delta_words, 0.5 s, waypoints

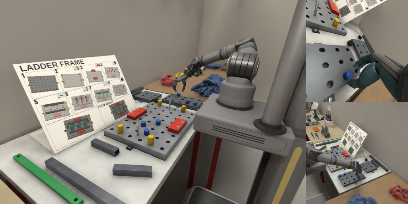R 195 343 1100, 0 100 0, -100 0 0, 35, tips 12 16 104, 20 63 105, 6 63 105. Base. Camera 388, 1 37 93, 100 -3 0

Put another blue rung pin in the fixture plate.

R left 2 down 29 near 1 tipaway 0 open 1t500500500i500500500m500500500 B500500500
